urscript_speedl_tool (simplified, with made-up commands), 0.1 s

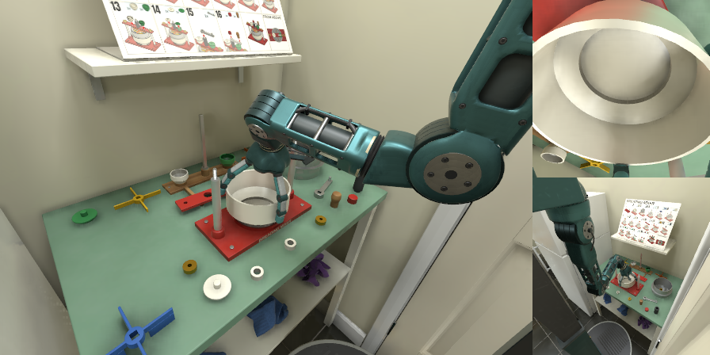R 4 363 493, -16 99 8, -40 1 -92, 148, tips 0 -87 149, 73 42 151, -77 44 148. Base. Camera 1237, 3 53 84, 100 -6 0

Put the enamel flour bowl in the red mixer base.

speedl(in_tool([0.000, 0.000, 0.000, 0.00, 0.00, 0.00]), a=5)
rq_move(0)
set_thumb([0.000, -0.016, 0.000])
set_index([0.012, 0.007, 0.001])
set_middle([-0.012, 0.007, -0.003])
set_base([0.000, 0.000, 0.00])
